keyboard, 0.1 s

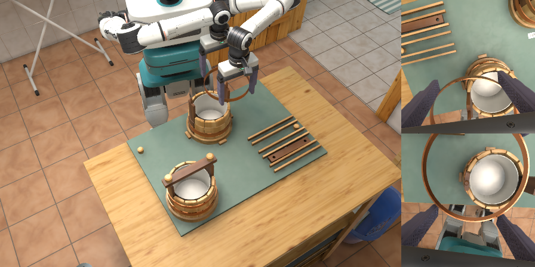R 43 1014 1039, -1 100 2, -91 0 -42, 112. L 108 1013 898, 2 100 -2, -91 1 -42, 112. Base. Camera 1282, -2 81 58, 100 2 0

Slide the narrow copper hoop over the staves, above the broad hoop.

R> x1 L> x1 B 0 0 -0.7
